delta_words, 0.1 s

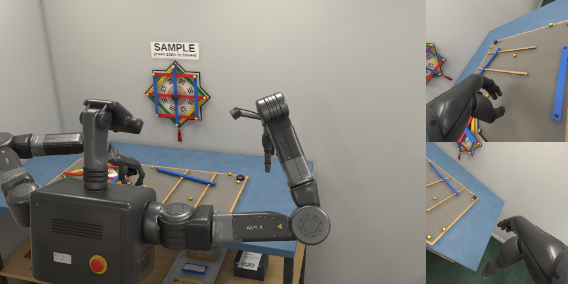R 156 576 1206, 0 100 0, 28 0 96, 96, tips 15 -12 123, 21 106 124, 4 106 125, -13 107 122, -28 104 102. L -309 781 1446, 4 100 0, -84 4 -54, 22, tips 15 -28 124, 24 -66 125, 6 -66 125, -10 -41 66, -22 -39 59. Base. Camera 853, -1 39 92, 100 3 0

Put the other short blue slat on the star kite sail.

R right 0 tipaway 0 L right 19 near 31 tipnear 1 ccw 10 tipleft 1 close 1t500500500i500500500m500501500r500500499l500500500 B500500500
